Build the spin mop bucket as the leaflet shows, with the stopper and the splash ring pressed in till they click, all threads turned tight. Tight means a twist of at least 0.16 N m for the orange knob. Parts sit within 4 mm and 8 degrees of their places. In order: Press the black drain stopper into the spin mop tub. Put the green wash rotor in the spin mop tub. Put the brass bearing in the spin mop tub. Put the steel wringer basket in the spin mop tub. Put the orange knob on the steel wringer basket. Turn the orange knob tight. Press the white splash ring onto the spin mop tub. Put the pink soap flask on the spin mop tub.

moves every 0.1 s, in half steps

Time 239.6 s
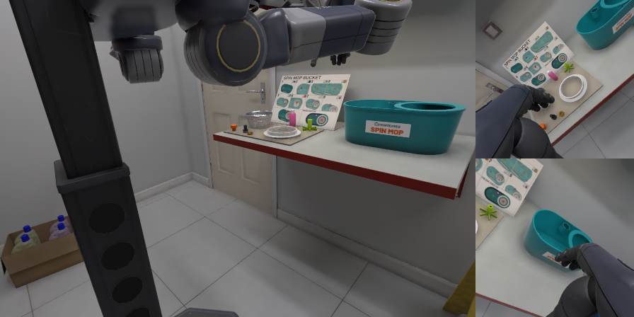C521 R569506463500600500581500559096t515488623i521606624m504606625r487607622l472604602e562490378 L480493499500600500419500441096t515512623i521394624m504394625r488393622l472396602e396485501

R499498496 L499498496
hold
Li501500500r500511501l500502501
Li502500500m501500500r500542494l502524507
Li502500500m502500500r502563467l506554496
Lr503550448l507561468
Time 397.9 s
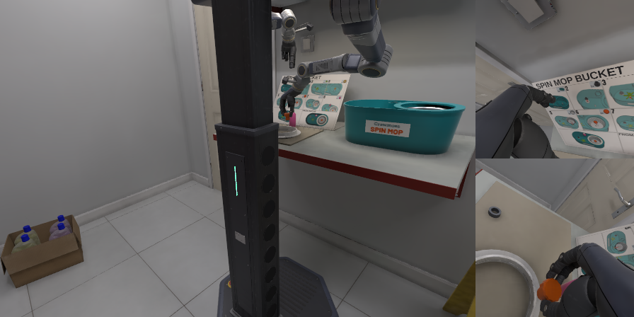C521 R558565564499600500452500588027t515523625i524564625m506564625r490543556l478542551e616508478 L572509605500600500476500403096t515512623i523396625m506394626r490460566l479461560e486462577

hold
hold
hold
hold
hold
hold
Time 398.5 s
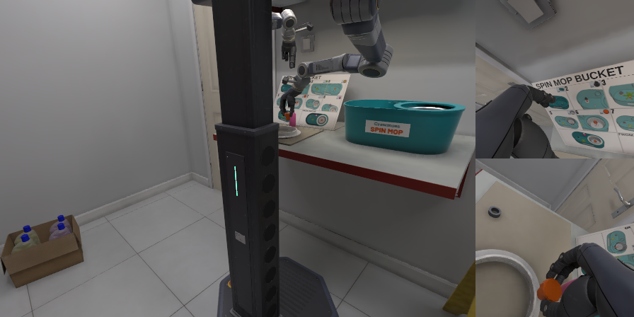C521 R558565564499600500452500588027t515523625i524564625m506564625r490543556l478542551e616508478 L572509605500600500476500403096t515512623i523396625m506394626r490460566l479461560e486462577

R503466494500492500500 Lt500490502i501504501m500504500
R505432493500484500500 L501500492500502500500t500482502i501512501m500512500
R515412486500478500500 L510504475500512500500
R526408476500474500500e536460494 L518512456500522500500t499488500i500507499m500511500
R545414463500472500500 L524516443500528500500t499489500i500507499m500512500
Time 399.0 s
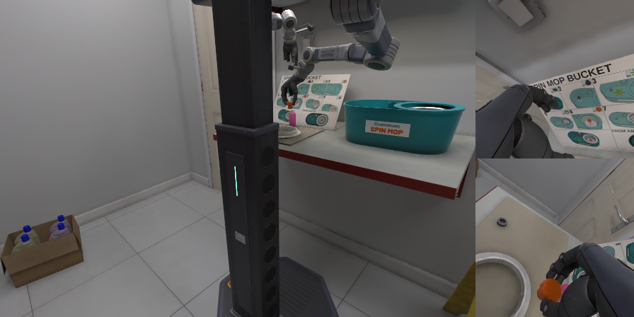C521 R561548562500600500439500579027t515523625i524564625m506564625r490543556l478542551e622501477 L574511600500600500468500405072t515494625i524408626m506406626r490460566l479461560e486463577

R559430451500470500500 L529520436500532500500t500486500i500510500m500512500e504514503
R571452441500470502500 L532522432500536500500t500488500i500511500m500512500e506514503
R578470436498474502500 L529520434500536500500t500496500i500511500m500512500e512514502
R582484433498476500500 L528520434500536500500t500498500i500510500m500505500e512512502
R582490433500476500500 L528522434500534500500t500498500i500505500m500505500
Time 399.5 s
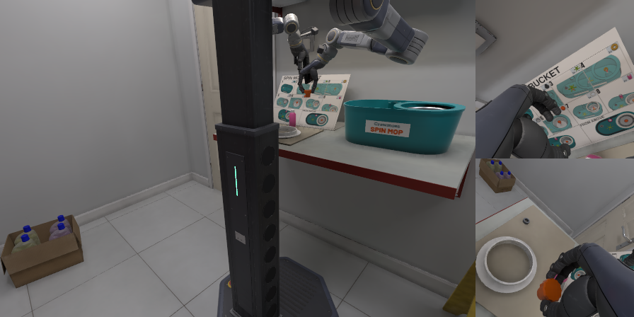C521 R581536547499600500421499561027t515523625i524564625m506564625r490543556l478542551e634499464 L582517583500600500439500421042t515481625i524424626m506425626r490460566l479461560e487466577

R582494433500478500500 L529520434500534500500t500499499m500502499
R582496433498478500500e524502441 L529520434500536500500t501493499i499503499m500506499r500499499l500500499
R582496433498478500500e521496447 L528522434500536500500t500498500m500501500r500499500l500501500
R584496433498478500500e517496448 L528522434500534498500t500494499i500505499m500502499r500500499l500500499
R584496433498478500500e514496454 L529522436500534498500t500502500i501499500m500499500r500500501l500500501
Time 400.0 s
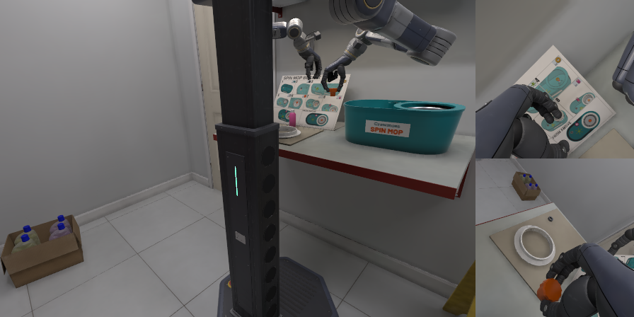C521 R603535529499600500410499543027t515523625i524564625m506564625r490543556l478542551e640500447 L590523566500600500417500445032t515476624i523429625m506428625r490460565l479461559e493471578

R582496433498478500500e513492458 L529520436500536500500
R582496435498478500500e513490462 L527520436498536500500
R582496435498476500500e512486466 L527522436498534500500
R582494435498476500500e509484469 L527522436500534500500
R582494435500478500500e509482471 L527520436500534500500
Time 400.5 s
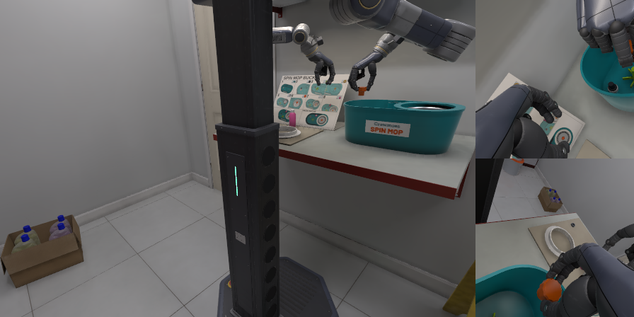C521 R626533512499600500403499523027t515523625i524564625m506564625r490543556l478542551e644497436 L598529549500600500403500475035t515478624i524428625m506428625r490460566l479461560e502474579

R580494435500478500500e511476473 L527520436500534500500
R580496435498478498500e517456474 L529522436500536500500
R580494435498478498500e520434477 L527522436500536500500
R580494435498478500500e517428483 L527522436500534498500
R580494435500478500500e512434488 L525520437498532498500
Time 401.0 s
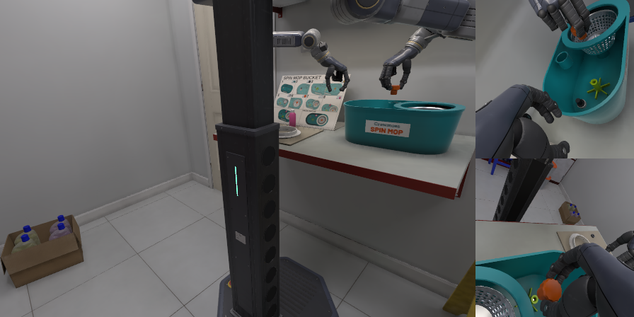C521 R649532494499600499400499502027t515523625i524564625m506564625r490543556l478542551e648484428 L606536531500600500400500509035t515478624i524428625m506428625r490460566l479461560e514478577

R580494436500476500500e508448501 L524518443498530500500
R575498440500476500500e505452509 L518514454500524500500
R566508446500478498500e504470515 L512510467500518500500
R543522465498482498500e501496520 L505504485500510500500
R517532485498486498500e500510522 L499500496
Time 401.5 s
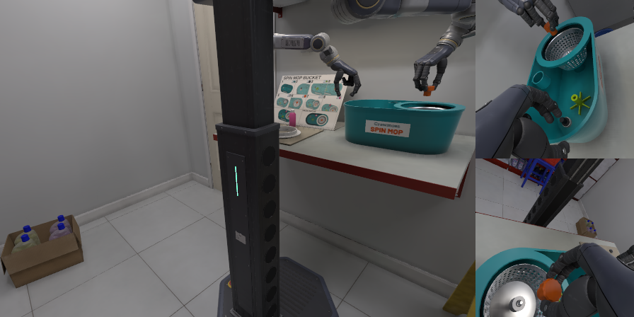C521 R668534479499600500402499482027t515523625i524564625m506564625r490543556l478542551e649475428 L611539520499600500404499529035t515478624i524428625m506428625r490460566l479461560e523479574

R501524496
hold
R496498499500498500500
hold
hold
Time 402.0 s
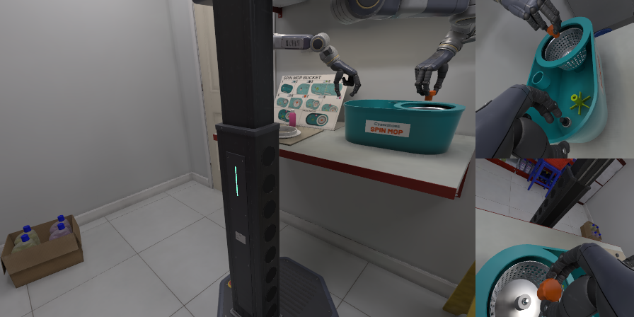C521 R668537479499600499402499478027t515523625i524564625m506564625r490543556l478542551e649476429 L611539521499600500404499528035t515478624i524428625m506428625r490460566l479461560e523480574

hold
hold
R494498501
R493498503 L496498501
hold
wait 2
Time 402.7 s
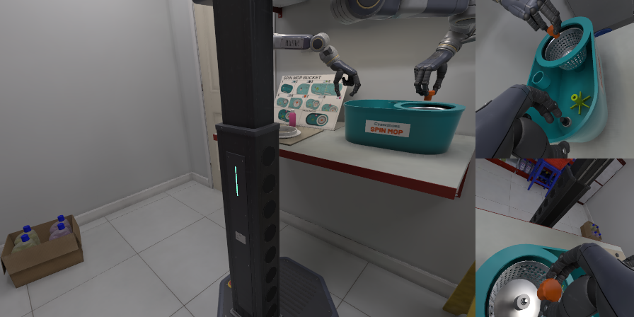C521 R668537479499600499402499478027t515523625i524564625m506564625r490543556l478542551e649476430 L611539521499600500404499528035t515478624i524428625m506428625r490460566l479461560e523480575

R498528500502500502500
R500558500501502506500
R500568500501502508500
R500562500501500506500
R498548500
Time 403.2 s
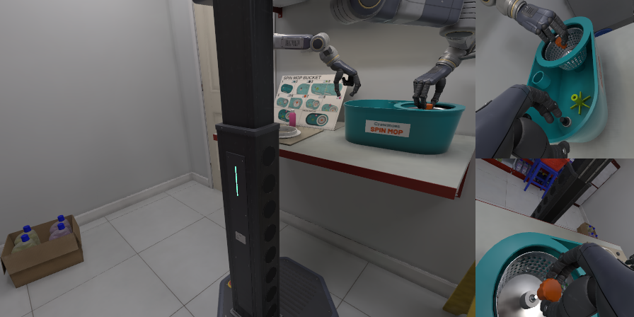C521 R669551479494600500402494479027t515523625i524564625m506564625r490543556l478542551e647484435 L611539521499600500404499528035t515478624i524428625m506428625r490460566l479461560e523479575

R496532499e497508518
R496522497e498506514
R498518498e496510513
R496512499
hold
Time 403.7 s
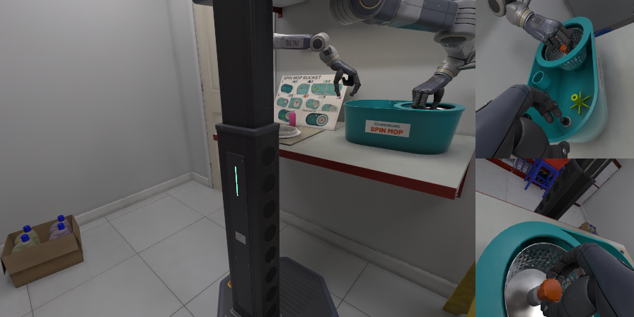C521 R669557479494600500402494479027t514523625i524564625m506564626r490543556l478542551e647487437 L611539521499600500404499528035t515478624i524428625m506428625r490460566l479461560e523480575

hold
R496502499498544502500
R496502499496588501500
R496502497494606501500e496518404
R496502497494608501500t503515497i498495499m500489495
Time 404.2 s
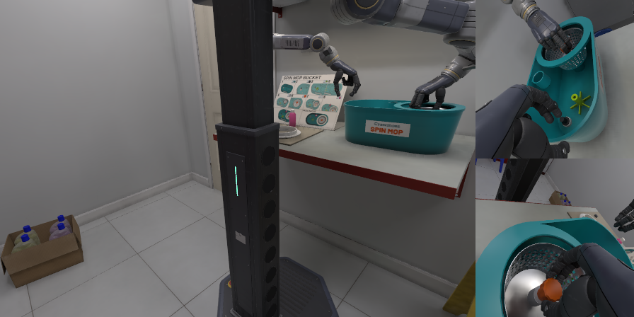C521 R669557479495600500405495530027t513523624i524564625m506565626r490543556l478542551e646489423 L611539521499600500404499528035t515478624i524428625m506428625r490460566l479461560e523480575

R498502498494608501500
R498502498496608501500e466518391
R497502495496608501500
R497502495494606501500
R497502495496596501500e464490427
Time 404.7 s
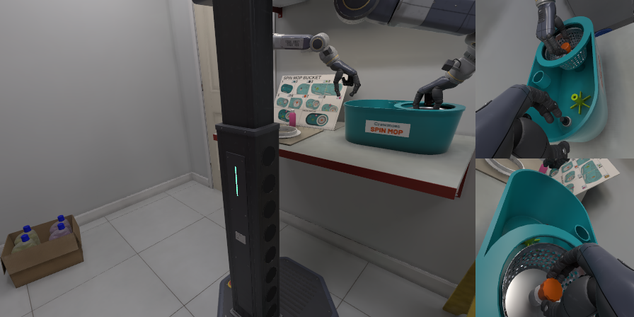C521 R669557480495600500473499596027t513523625i523565625m507565625r490543556l478542551e637493395 L611539521499600500404499528035t515478624i524428625m506428625r490460566l479461560e523480575

R497502495496586501500e482458448
R495502495496578501500
R495502495496566499500e503440482
R494502497496554499500e514436502
R494502497498550502500e518432513
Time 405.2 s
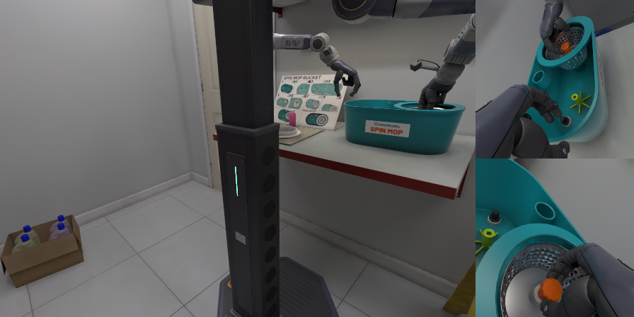C521 R669557480495600500538502593027t514523625i523565625m507564625r490543556l478542551e636479387 L611539521499600500404499528035t515478624i524428625m506428625r490460566l479461560e523480575

R492502497498550502500
R492502497496552501500
R492502499496552501500
R492502499496554501500
R492502499496572501500
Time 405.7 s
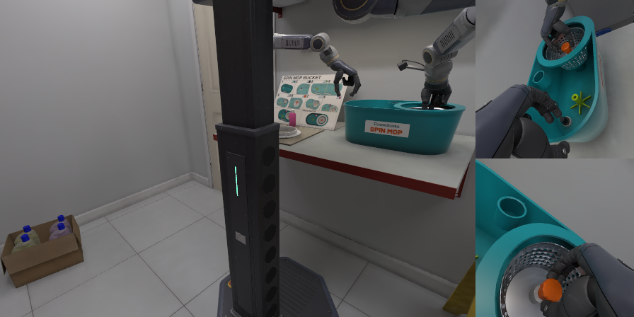C521 R669557479494600500576504565027t514523625i523564625m507564625r490543556l478542551e637478389 L611539521499600500404499528035t515478624i524428625m506428625r490460566l479461560e523480575

R494502499494594501500e514568547
R494502501494606501500e526558575
R493502503494608501500
R493502503492608501500e527542604
R493502503492602501500t504516496
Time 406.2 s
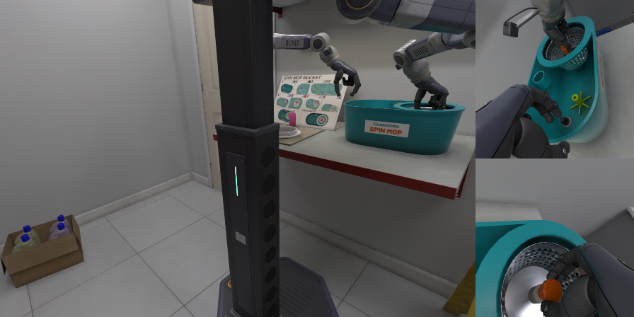C521 R669557479494600501597506477027t514522625i523564625m507564625r490543556l478542551e642492407 L611539521499600500404499528035t515478624i524428625m506428625r490460566l479461560e523480575

R491502503496568499500
R491500503498528500500
R493500503
hold
R498498500500500500500
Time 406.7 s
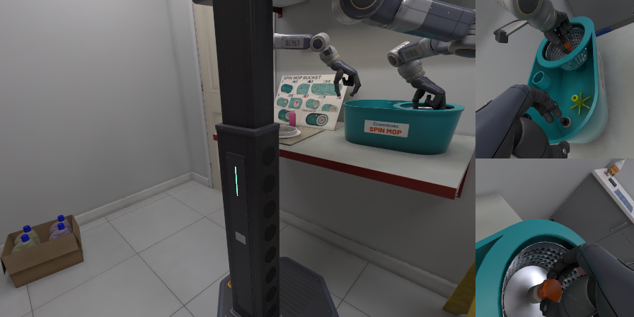C521 R669557479495600500586504448027t515523625i523565625m507564625r490543556l478542551e643496415 L611539521499600500404499528035t515478624i524428625m506428625r490460566l479461560e523480575

hold
hold
hold
R498498500t501516497i500495499
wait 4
R496500501500496500500t500508498i500498499m500495498
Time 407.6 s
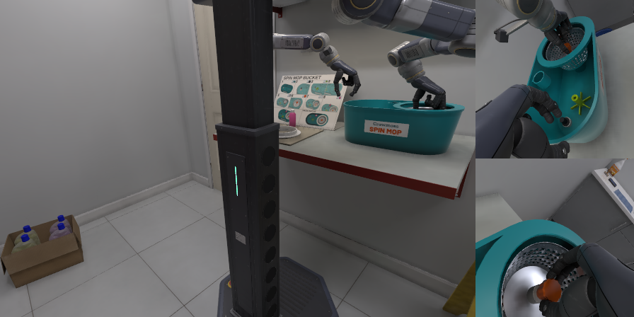C521 R669557479495600500586504448027t516522625i523564625m507564625r490543556l478542551e643496415 L611539521499600500404499528035t515478624i524428625m506428625r490460566l479461560e523480575

R495502503502494502500t500500499i500499500m500499500
R495502503502490502500t500498500i500501500m500501500
R495500503502484500500t500497500i500503500m500503500
R495500503502468500500t500497500i500504500m500504500
R496500501504448501500t500496500i500508500m500508500r500499502l500499501e495480457
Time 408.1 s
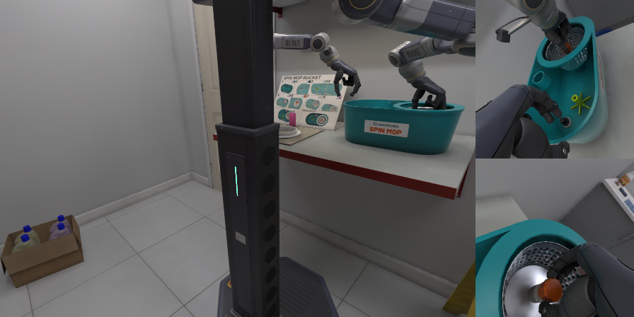C521 R669558479494600500592506462034t516519625i524568625m507568625r490543556l478542551e643495411 L611539521499600500404499528035t515478624i524428625m506428625r490460566l479461560e523480575

R496498499504426501500t500499500m500508500r500500504l500499503
R496498497506410499500t500501500r500499504l500499503e481464420
R496498497506404499500m500502500l501499506
R496498497506404499500r500497504e477452431
R498498500506412501500r500498504l501499504
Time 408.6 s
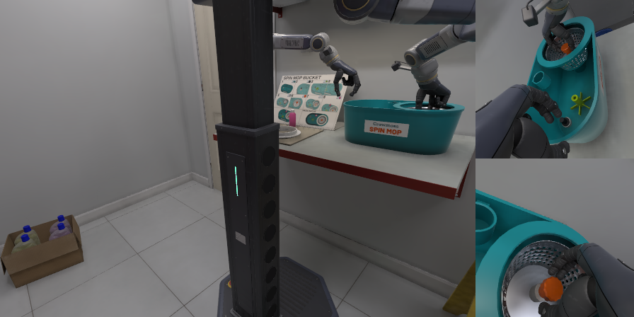C521 R668558479494600500591506541041t516518624i524574625m507575625r490541561l479540557e638485392 L611539521499600500404499528035t515478624i524428625m506428625r490460566l479461560e523480575

R498498502506420501500r500499504l500500502e498430477
R498498502506430501500l500500501e508420499
R500496500506444499500r500500502l500500501
R502496500504452499500
R500498500502454498500
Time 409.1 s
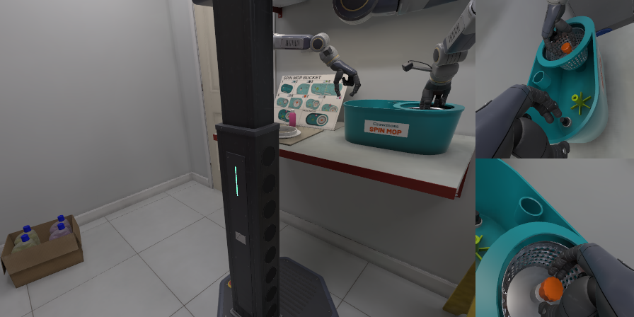C521 R668558479494600500551503586041t516519624i524574625m507575625r490540566l479539560e638469390 L611539521499600500404499528035t515478624i524428625m506428625r490460566l479461560e523480575

R498498500502450498500t499501500e485566481
R496498499504446501500
R496498499504442501500
R496498499504428499500
R498498502506416499500e518544548
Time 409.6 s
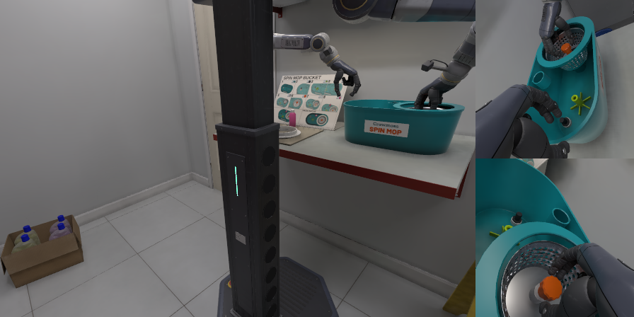C521 R669558479494600500500500600040t515519624i524574625m507575625r490540566l479539560e636487389 L611539521499600500404499528035t515478624i524428625m506428625r490460566l479461560e523480575

R498500502506408499500
R498498502504402499500
R496498501504400499500e539500602
R494498501506400499500
R496498499506400499500e529482615
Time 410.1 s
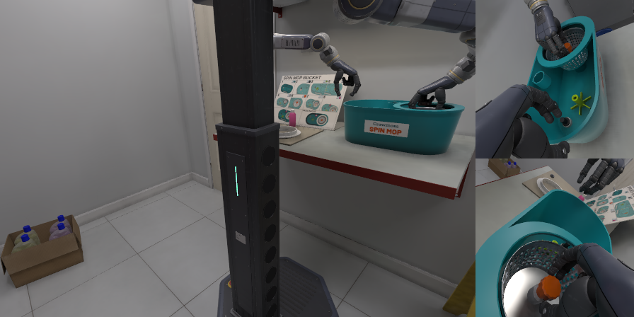C521 R669558480494600501421495562040t515519624i524574625m507575625r490540566l479539560e644490412 L611539521499600500404499528035t515478624i524428625m506428625r490460566l479461560e523479575

R496498497504402499500
R498496500504402499500
R496498499504406499500
R496498499502438498500
R498498498500476498500
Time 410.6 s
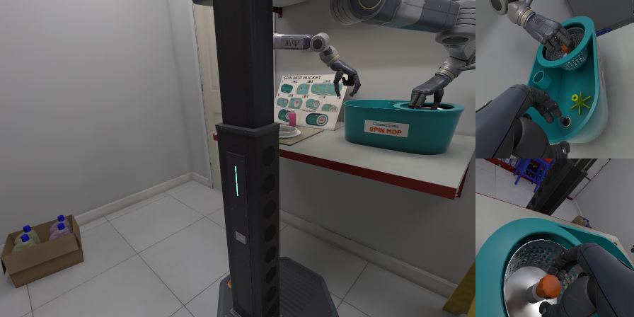C521 R668558480493600501401494485040t515519624i524574625m507575625r490540566l479539560e647487436 L611539521499600500404499528035t515478624i524428625m506428625r490460566l479461560e523480575

hold
hold
hold
hold
Rt500505500i500495500m500496500
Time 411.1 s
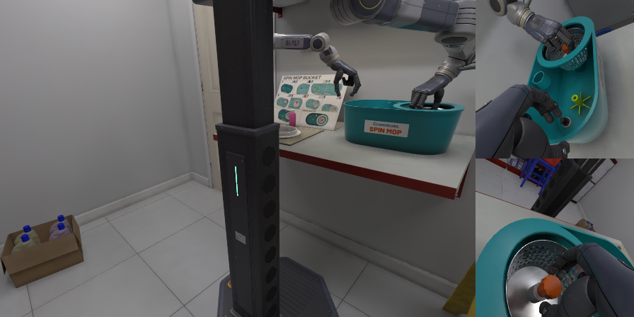C521 R669558480494600501402494483040t515519624i524574625m507575625r490540566l479539560e647487436 L611539521499600500404499528035t515478624i524428625m506428625r490460566l479461560e523480575

hold
Rt500505500i500495500m500496500
Rt500505500i500501500m500496500
Rt500504500i500501500m500496500
Rt500499500m500496501
Rt500503499i500497500m500499500
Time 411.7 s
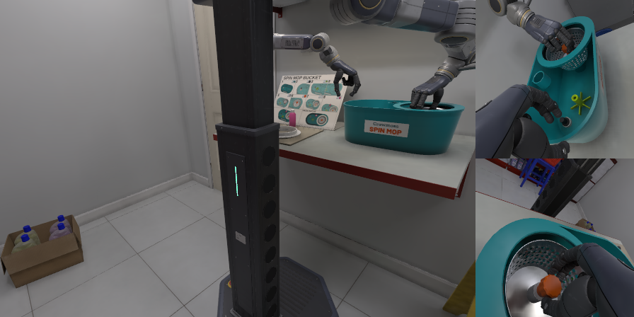C521 R669558480494600501402494483031t515525625i524572626m507569626r490540566l479539560e647487436 L611539521499600500404499528035t515478624i524428625m506428625r490460566l479461560e523480575

Rt501509498i499495499m500497499r500500498l500500498
Rt501514496i499492498m499495497r500500497
Rt501515496m499494497r500500497l501500497
R496498499498520500500t501509498i500495499m500496499r500500497e501496494
R496498499496560499500r500500497l501501498
R496498497494592501500i499495499r500500497l501500498
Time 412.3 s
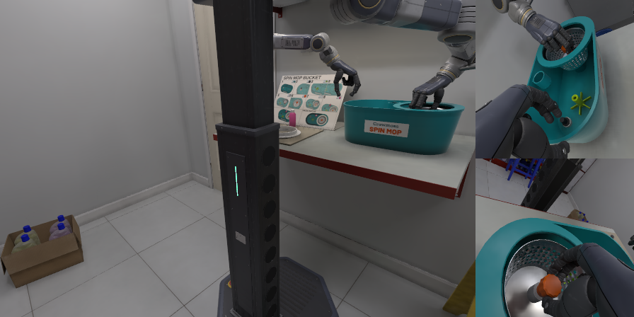C521 R669558480495600500400495503027t514527624i525570625m506568625r490540562l479540556e647487432 L611539521499600500404499528035t515478624i524428625m506428625r490460566l479461560e523479575

R496498497494604501500t502509498r500500497l500500498e491518397
R494498499494606501500t502511498l500500498
R494498499494606499500t502512497i499494499m500495498r500501497l500500498e473508386
R494498501496606499500t503514496l500501498
R494498501496606499500l500501498e462498404
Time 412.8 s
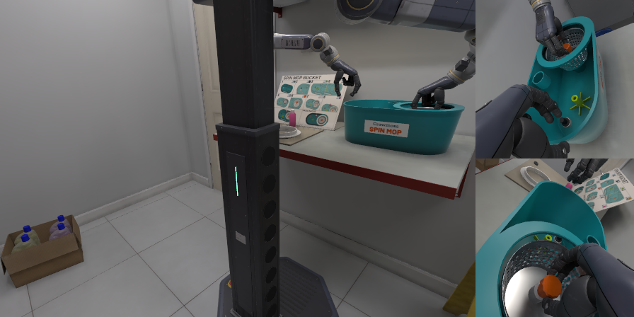C521 R669558479494600500448497585027t514526624i524569625m506567625r491541558l479540553e641490401 L611539521499600500404499528035t515478624i524428625m506428625r490460566l479461560e523480575

R493498503496600501500i499494499r499501499
R495498503496590501500l500501499e480464448
R495498503494580499500e499432471
R496498501494568499500t504515496r500502499
R496498501498556500500e516422513
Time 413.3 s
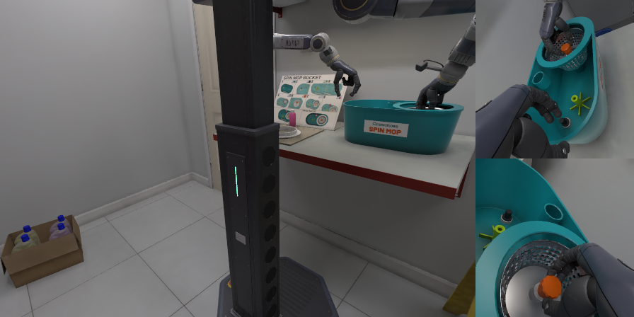C521 R669558479494600500526502597027t513526624i524569625m506567624r490542556l478542551e637478388 L611539521499600500404499528035t515478624i524428625m506428625r490460566l479461560e523480575

R496498501498548500500e517432521
R495498503496546499500e514462523
R495498503496546499500
R495498503496548499500
R498498502496548499500m500497500
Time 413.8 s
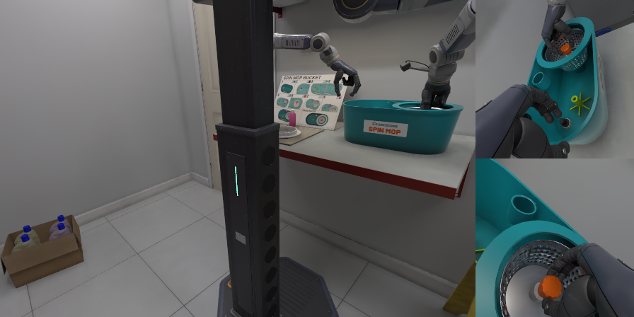C521 R668558479494600501565504576027t513526624i524569625m506567624r490543556l478542551e639470390 L611539521499600500404499528035t515478624i524428625m506428625r490460566l479461560e523479575

R498500502496554499500
R500500502494574501500e510558526
R500498502492596501500
R502498502490606500500t505516496e529554580
R502498502490608500500
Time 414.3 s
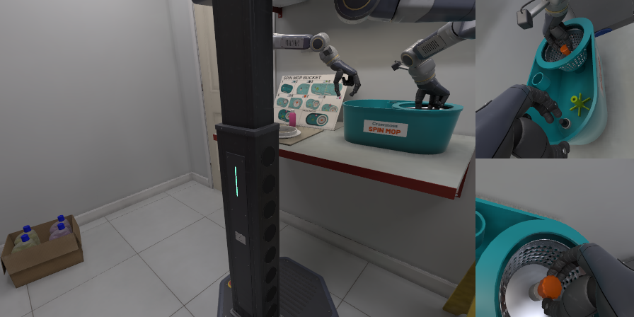C521 R668558480493600502599506512027t514526624i524569625m506567625r490543556l478542551e641485399 L611539521499600500404499528035t515478624i524428625m506428625r490460566l479461560e523480575

R500498500490606500500e525540604
R496498497492596501500
R496498497494560499500
hold
hold
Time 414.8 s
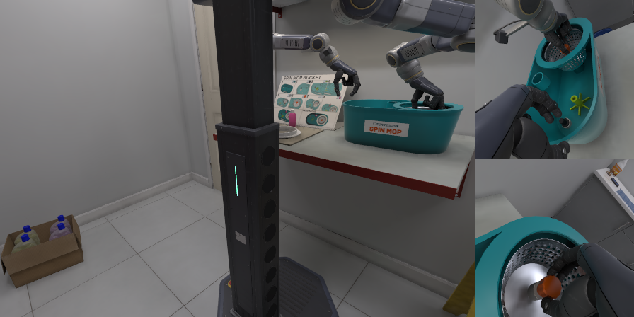C521 R668558480495600501586505449027t515526624i524569625m506567625r490543556l478542551e644493416 L611539521499600500404499528035t515478624i524428625m506428625r490460566l479461560e523480575

hold
R500498498498498502500t502511497i499496499m500498499
R500498498500494502500t500503500i500499500m500499500
R500498498500490500500t500499500i500501500m500501500
R498498498500484500500t500498500i500502500m500503500
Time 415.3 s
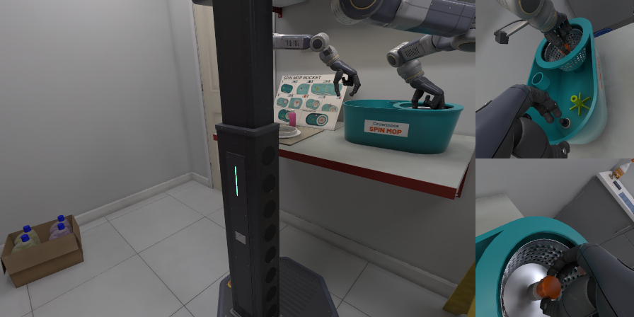C521 R668558480494600500588505453029t516524625i524570625m506567625r490543556l478542551e644492415 L611539521499600500404499528035t515478624i524428625m506428625r490460566l479461560e523480575

R498498498502468500500t500498499i500504500m500504500e498486473
R498498498504450501500t499496499i500505500m500505500
R498498498506426501500t499495500i500503500m500505500r500499502l500500503e489470435
R496498497506408501500t500497500r500498506l501498505
R496498497506402499500t500499500r500499504l500499503e477456421
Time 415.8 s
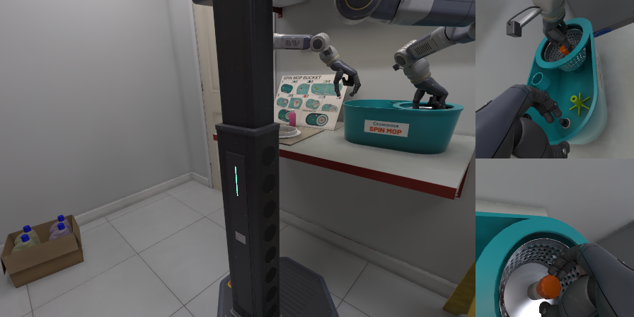C521 R669558480493600500600507507041t515519624i524575625m507574625r490542559l478541554e642486401 L611539521499600500404499528035t515478624i524428625m506428625r490460566l479461560e523480575

R496498499506402499500r500497504l501498504
R498498500506412499500r500498504l500499504e484444453
R498498500506424501500l501499503
R498498500506432501500l500500502
R498496500506444499500i499499500r500501501
